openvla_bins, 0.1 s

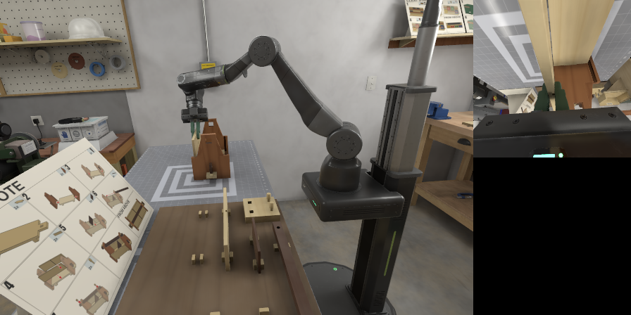R -174 -91 1035, 8 96 -27, 100 -7 4, 9. Base. Camera 453, -5 -92 -38

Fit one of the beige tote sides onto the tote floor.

128 131 129 128 128 128 0 128 128 128
